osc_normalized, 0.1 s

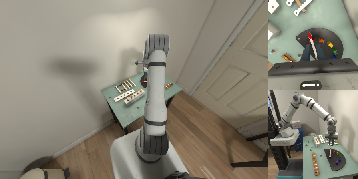R 610 -257 96, 0 0 -100, 94 -35 0, 18. Camera -5 120 706, 60 -25 -76, -39 -92 0

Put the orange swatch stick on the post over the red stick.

[0.046, 0.143, 0.005, -0.001, 0.000, -0.236, 0.59]
